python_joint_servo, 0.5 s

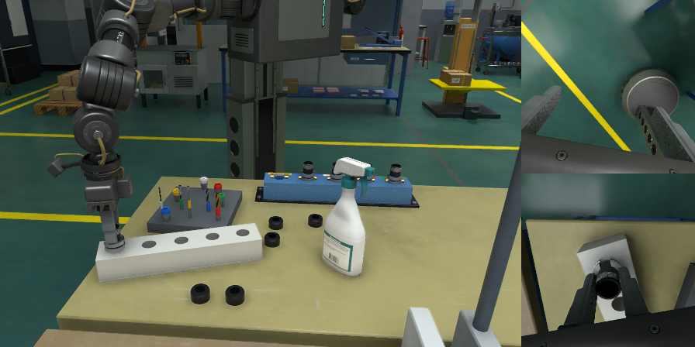R joints 83 68 -120 49 -59 21 15, 407 -743 89, 0 0 -100, -88 47 0, 27. L joints -6 132 7 114 -69 37 126, 376 509 441, 0 0 -100, 0 -100 0, 110. Torso joints 753. Base. Camera 1114 -932 503, -73 56 -39, 61 79 0
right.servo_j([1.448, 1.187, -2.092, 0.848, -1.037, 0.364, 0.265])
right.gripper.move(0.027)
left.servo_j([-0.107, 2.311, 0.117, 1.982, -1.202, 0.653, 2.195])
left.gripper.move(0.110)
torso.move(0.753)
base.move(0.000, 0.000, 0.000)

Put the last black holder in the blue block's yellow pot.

right.servo_j([1.759, 1.321, -2.051, 1.134, -1.316, 0.165, 0.158])
right.gripper.move(0.017)
left.servo_j([-0.105, 2.310, 0.115, 1.983, -1.202, 0.652, 2.194])
